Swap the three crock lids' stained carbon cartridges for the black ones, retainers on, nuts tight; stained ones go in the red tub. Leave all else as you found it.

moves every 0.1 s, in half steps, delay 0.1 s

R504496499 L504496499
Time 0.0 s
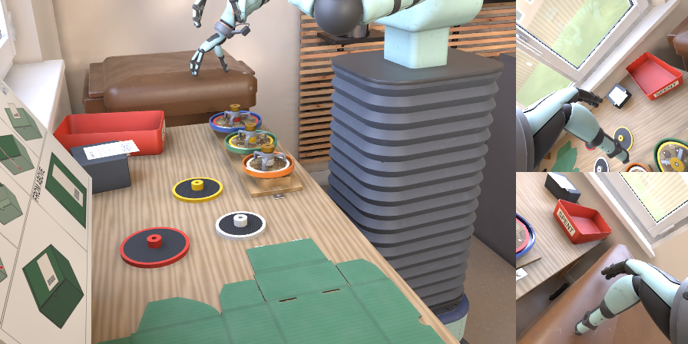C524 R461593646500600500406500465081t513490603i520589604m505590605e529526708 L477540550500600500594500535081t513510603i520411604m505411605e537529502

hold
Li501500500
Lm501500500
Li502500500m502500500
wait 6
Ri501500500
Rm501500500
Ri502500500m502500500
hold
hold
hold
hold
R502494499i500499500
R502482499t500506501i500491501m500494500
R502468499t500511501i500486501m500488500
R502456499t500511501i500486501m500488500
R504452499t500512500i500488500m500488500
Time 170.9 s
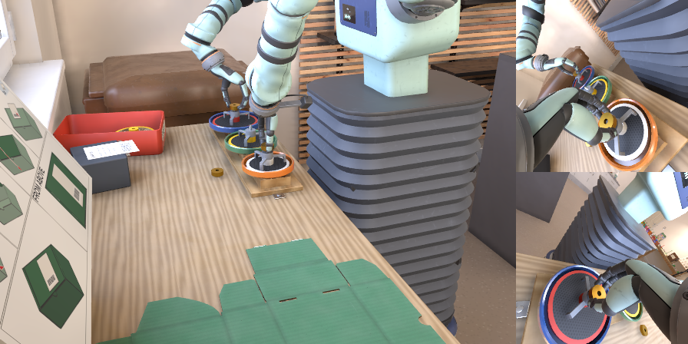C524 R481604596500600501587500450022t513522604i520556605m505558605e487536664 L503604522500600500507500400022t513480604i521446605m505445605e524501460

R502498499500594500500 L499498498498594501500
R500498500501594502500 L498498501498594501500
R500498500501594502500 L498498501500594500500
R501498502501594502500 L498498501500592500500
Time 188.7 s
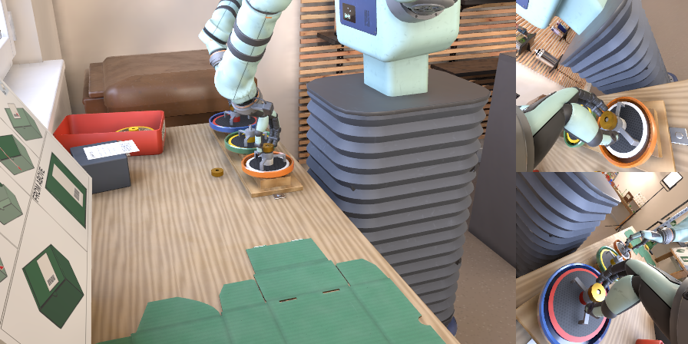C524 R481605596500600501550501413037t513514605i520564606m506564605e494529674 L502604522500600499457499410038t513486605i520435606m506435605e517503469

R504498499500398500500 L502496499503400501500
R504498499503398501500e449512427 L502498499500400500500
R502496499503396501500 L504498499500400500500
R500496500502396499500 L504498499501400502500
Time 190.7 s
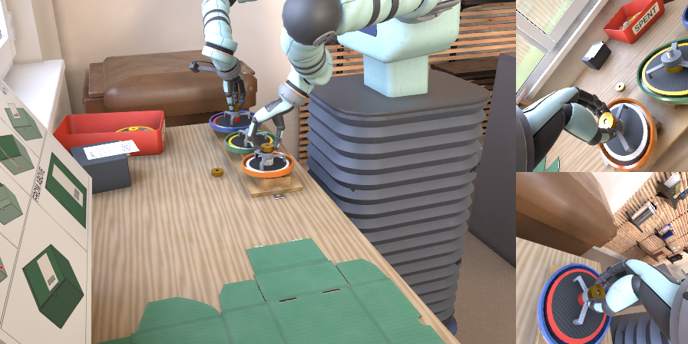C524 R481604596500600500539500592022t513522605i520557606m505557605e474533639 L502605521500600500598500519022t511480604i521445605m506445605e521525461

R502498499501564502500 L501498502500564500500
R503498501501584502500 L501498502500584500500e529446468
R503496501500592500500 L503498501500592500500
R501498502500590500500 L503496501502592499500e514440493
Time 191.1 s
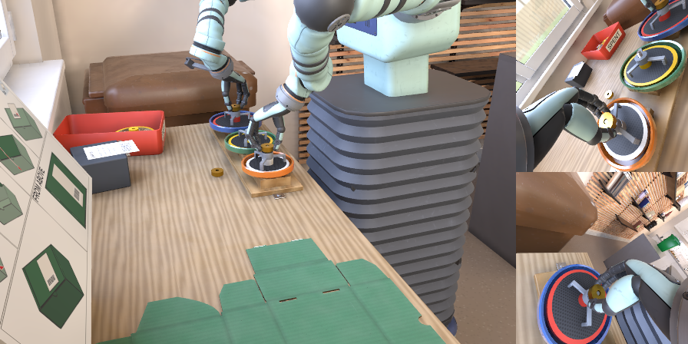C524 R481605596500600501576500565022t512522605i520556606m505557605e475533643 L502605521500600500597500474022t512480604i521445605m506445604e526517455

R501498502498572501500 L502496499502574499500
R501496502498546501500 L502496499500548500500
R501496502500532500500 L502496499500534500500
R502498499500530500500 L502498499500530500500
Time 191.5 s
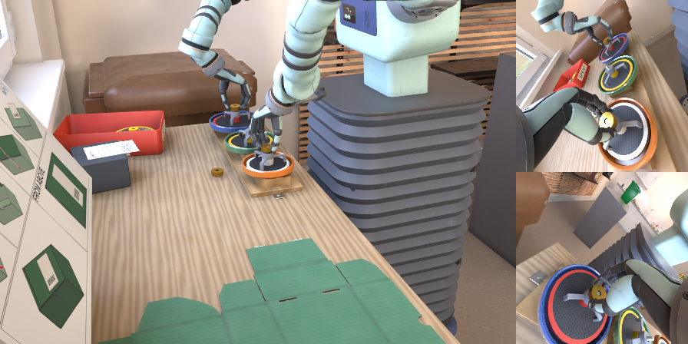C524 R481605596500600500599500516022t511522604i520556606m505558605e479533652 L502605522500600500569500427022t512480604i521445605m506445604e528507454

R502496499500530500500 L502498499500530500500
R502496499500530500500 L500496500500532500500
R502498499500530500500 L500496500500532500500
R502496499498530501500 L502498499500530500500
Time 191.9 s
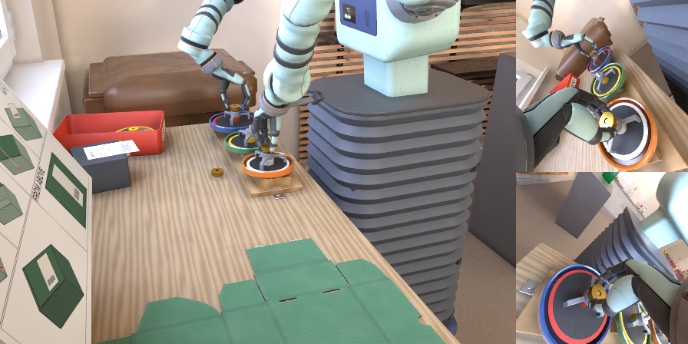C524 R481604596500600501600500495022t511522604i520556606m505558605e481532656 L502605522500600500552500415022t513480605i521445605m506445604e527504456

R502496499498532501500t504522493 L502498499500530500500
R502498499500532500500 L502496499500530500500
R502496499500530500500 L502496499500530500500
R500496500500532500500 L500498500500532500500
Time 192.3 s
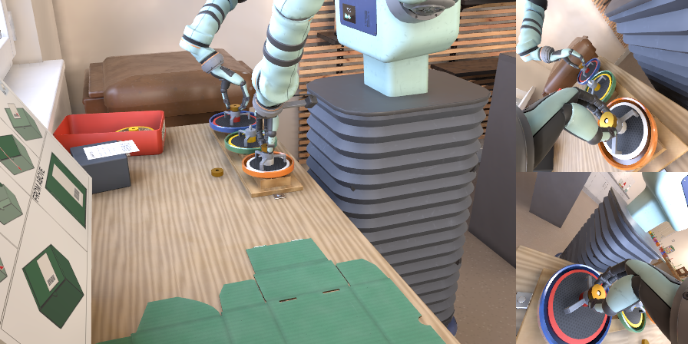C524 R481605596500600500596500471022t512522604i520556606m505558605e484532661 L502605522500600500530500405022t513480605i521445605m506445604e525502459

R500498500501552502500 L500498500500552500500
R503498501501576502500 L502496499500576500500
R501496502500568500500 L500498500500570500500
R500496500498546501500e520486525 L500498500500546500500
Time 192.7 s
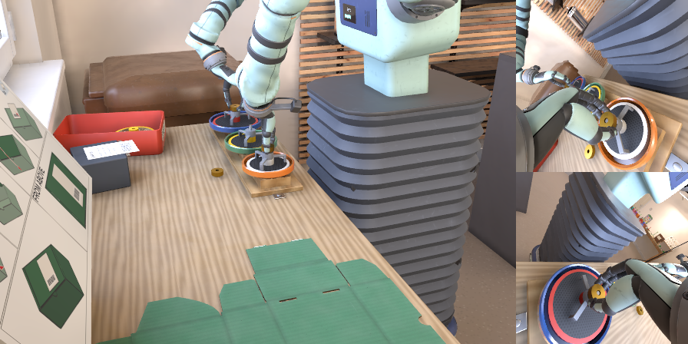C524 R481605596500600501574501433022t513522605i520557606m505558605e489531669 L502605522500600500486500401022t514479604i521444605m506445605e521502464

R502498499498534501500 L502498499500534500500e489506515
R502498499500532500500 L502498499500530500500
R501496497500532500500 L500498500500530500500t500478493i497513496m499508497
R502496499500532500500 L500498500501532502500
